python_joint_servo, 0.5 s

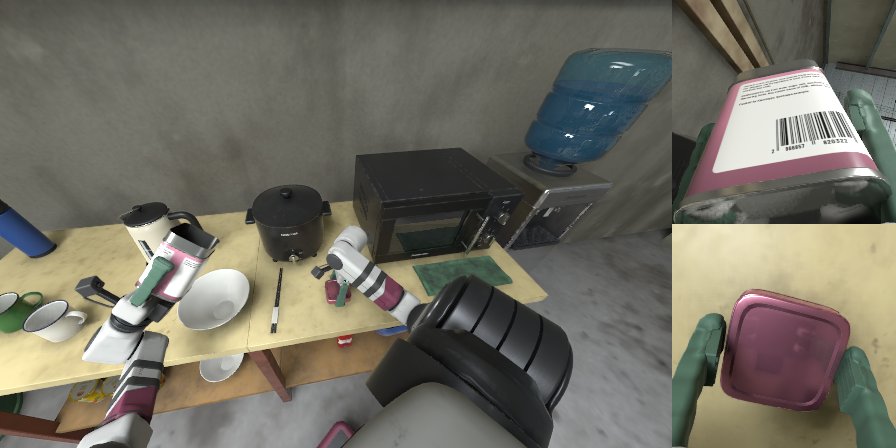R joints 4 28 111 37 -105 -41, 379 -340 43, 10 13 -99, 81 -58 0, 80. L joints 48 -6 27 -50 94 -69, 506 -46 337, -12 -78 62, -70 51 51, 83. Torso joints 783. Camera 110 -60 659, 52 -53 -66, -71 -70 0
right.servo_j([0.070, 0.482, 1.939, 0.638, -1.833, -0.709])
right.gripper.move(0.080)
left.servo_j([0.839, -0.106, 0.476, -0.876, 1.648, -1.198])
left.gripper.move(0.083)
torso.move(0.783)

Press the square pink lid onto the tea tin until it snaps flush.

right.servo_j([0.076, 0.555, 2.023, 0.733, -1.886, -0.627])
right.gripper.move(0.071)
left.servo_j([0.835, -0.107, 0.487, -0.877, 1.642, -1.192])
left.gripper.move(0.074)
